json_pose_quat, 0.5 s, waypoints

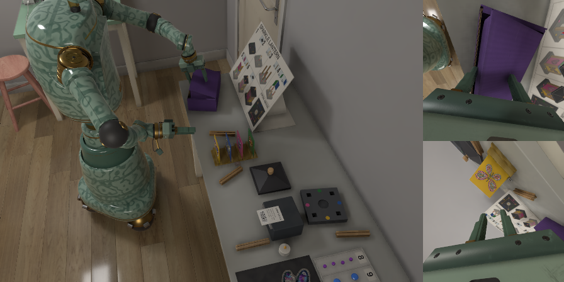R 458 -295 901, 99 4 -16, -16 55 -82, 30. L 507 62 879, 22 -6 -97, 95 -20 23, 67. Base. Camera 484 -1363 1986, 3 68 -73, 99 -9 -4
{"right": {"position": [0.458, -0.295, 0.901], "rotation": [0.576, -0.370, 0.667, -0.293], "gripper": 0.030}, "left": {"position": [0.507, 0.062, 0.879], "rotation": [0.092, 0.772, 0.625, 0.067], "gripper": 0.067}, "base": [0.000, 0.000, 0.000]}

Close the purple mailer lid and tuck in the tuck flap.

{"right": {"position": [0.481, -0.408, 0.897], "rotation": [0.505, -0.510, 0.600, -0.355]}, "left": {"position": [0.507, 0.062, 0.867], "rotation": [-0.031, 0.776, 0.628, -0.033], "gripper": 0.066}}
